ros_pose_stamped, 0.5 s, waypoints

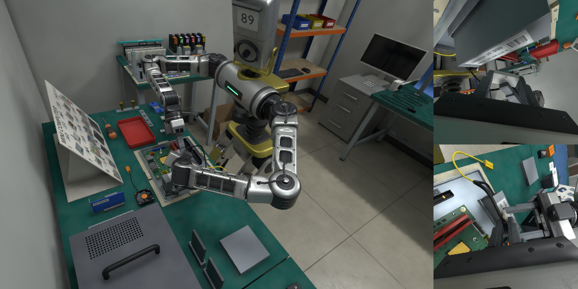R 356 68 140, 4 70 -71, 22 69 69, 11. L 368 85 132, -38 -77 -51, 70 -60 38, 51. Base. Camera 677 675 777, -47 -60 -64, -84 52 13
right_pose: {position: {x: 0.3562, y: 0.0677, z: 0.1403}, orientation: {x: -0.110, y: -0.919, z: -0.377, w: 0.023}}
right_gripper: {position: 0.0111}
left_pose: {position: {x: 0.3682, y: 0.0848, z: 0.1319}, orientation: {x: 0.824, y: 0.277, z: -0.350, w: 0.350}}
left_gripper: {position: 0.0506}
base: {forward: 0.0000, left: 0.0000, turn_left: 0.000}

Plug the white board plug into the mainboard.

right_pose: {position: {x: 0.3572, y: 0.0674, z: 0.1373}, orientation: {x: -0.106, y: -0.926, z: -0.360, w: 0.035}}
right_gripper: {position: 0.0001}
left_pose: {position: {x: 0.3721, y: 0.0923, z: 0.1376}, orientation: {x: 0.824, y: 0.277, z: -0.349, w: 0.350}}
left_gripper: {position: 0.0636}
